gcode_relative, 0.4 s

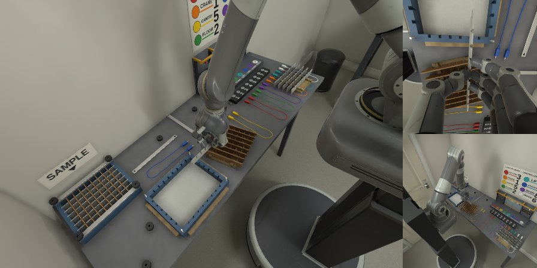R 480 174 909, 12 0 -99, 99 -7 12, 0, tips 0 -11 175, 30 10 178, 0 10 178, -30 10 178. Base. Camera 165 565 1556, 43 -47 -77, -79 -61 -7

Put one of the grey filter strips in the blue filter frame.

G91 G1 X21.7 Y94.9 Z-0.7 A0.0 B-0.2 C0.4 S0.0
